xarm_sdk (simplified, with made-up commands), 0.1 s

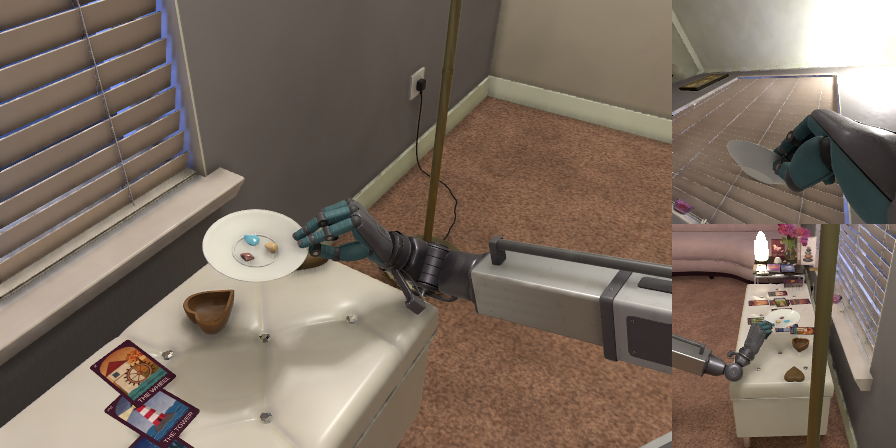R 767 194 166, 58 81 -4, 2 3 100, 0, tips 15 40 121, 24 50 120, 7 50 124, -8 28 69, -16 29 62. Camera 294 622 700, 54 -57 -62, -73 -69 -1
arm.set_servo_cartesian([767.2, 193.7, 165.9, 92.2, -0.1, 144.3])
arm.set_gripper_position(0)
arm.move_thumb(14.9, 39.5, 121.1)
arm.move_index(24.1, 50.0, 119.7)
arm.move_middle(6.7, 50.4, 123.7)
arm.move_ring(-7.6, 28.3, 69.0)
arm.move_little(-16.2, 28.7, 61.6)

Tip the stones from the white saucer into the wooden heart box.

arm.set_servo_cartesian([793.7, 183.5, 165.7, 92.0, -0.1, 144.0])
arm.move_thumb(21.1, 75.6, 98.6)
arm.move_index(19.0, 36.0, 113.3)
arm.move_middle(3.7, 29.7, 109.8)
arm.move_ring(-8.2, 28.2, 65.9)
arm.move_little(-14.9, 29.1, 63.9)
